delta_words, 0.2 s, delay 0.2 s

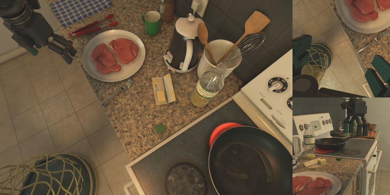R -313 413 333, -1 100 6, 96 3 -26, 112. Camera 664, -3 92 39, 100 3 0

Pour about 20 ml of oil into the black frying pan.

R right 43 down 40 away 20 tipaway 8 cw 5 tipleft 1 open 1
